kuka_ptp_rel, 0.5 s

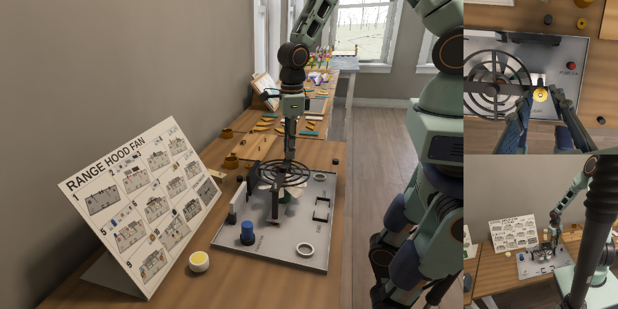R joints 26 36 36 124 -42 32 -158, 421 37 149, 0 -1 -100, 34 -94 1, 37. Torso joints 443. Base. Camera 269 857 535, 35 -83 -44, -93 -37 -5

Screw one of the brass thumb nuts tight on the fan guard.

PTP_REL {A1 0.09, A2 0.09, A3 0.06, A4 -0.10, A5 0.03, A6 0.08, A7 -0.23}
GRIP(15.9)
